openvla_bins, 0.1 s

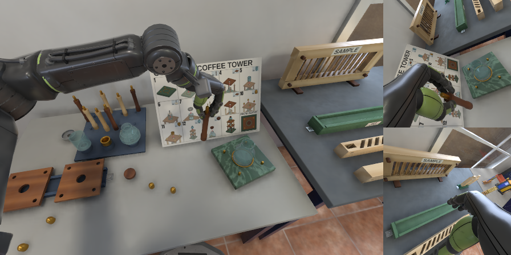R 532 -167 430, 1 66 75, 66 -56 49, 96, tips 15 -12 123, 21 106 124, 4 106 125, -13 107 122, -28 104 102. L 43 -41 486, 0 66 75, -84 41 -36, 12, tips 15 -33 124, 24 -58 125, 6 -61 125, -10 -43 56, -22 -42 51. Base. Camera 1306, 0 -66 -75

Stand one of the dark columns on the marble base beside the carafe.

128 128 128 128 128 128 255 128 128 128 128 128 128 128 128 128 128 128 128 128 128 128 147 130 124 128 130 132 0 128 128 128 128 128 128 128 128 128 128 128 128 128 128 128 128 128 128
